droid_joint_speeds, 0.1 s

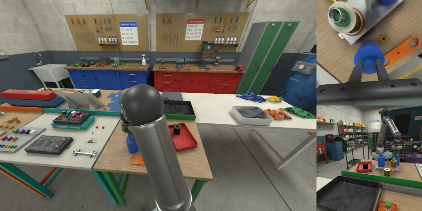R joints -8 20 -11 109 5 51 -114, 508 -9 134, 0 0 -100, -95 -31 0, 31. Torso joints 512. Base. Camera 7 102 694, 70 -46 -55, -54 -84 0

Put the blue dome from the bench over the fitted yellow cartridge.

[0.00, 0.00, 0.00, 0.00, 0.00, 0.00, 0.00, 1.00, 0.000, 0.000, 0.000, 0.00]
